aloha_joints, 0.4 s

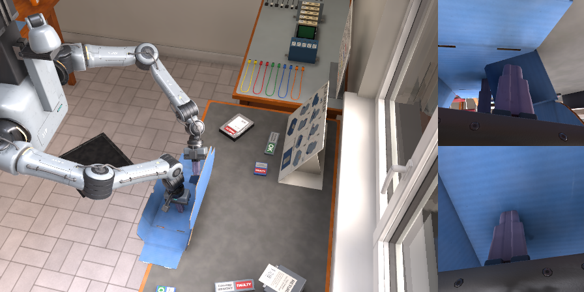R joints 81 9 -111 62 -61 1 58, 577 -70 765, 8 4 -100, -100 6 -8, 0. L joints 83 29 -120 71 -19 24 51, 612 85 802, 14 -64 -76, 98 0 19, 0. Torso joints 383. Base. Camera 910 -1064 2310, -11 66 -74, 99 17 0
[1.456, 0.500, -2.098, 1.240, -0.333, 0.419, 0.891, 0.00, 1.422, 0.160, -1.945, 1.081, -1.072, 0.011, 1.020, 0.00, 0.383, 0.000, 0.000, 0.000]

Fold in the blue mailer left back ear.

[1.555, 0.240, -2.168, 1.200, -0.602, 0.201, 1.027, 0.00, 1.408, 0.162, -1.947, 1.082, -1.060, 0.010, 1.019, 0.00, 0.383, 0.000, 0.000, 0.000]
